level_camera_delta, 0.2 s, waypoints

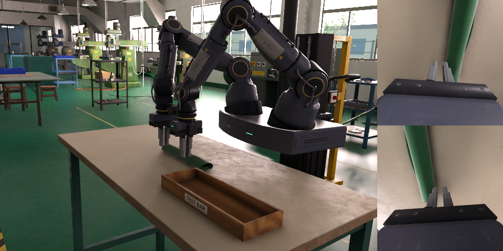R -90 361 1292, 0 100 0, -83 0 -55, 13. L -3 362 1157, 0 100 0, 83 0 56, 13. Base. Camera 410, 0 22 98, 100 -2 0

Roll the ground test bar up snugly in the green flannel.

R492509495 L492509495500500500500 B500500500
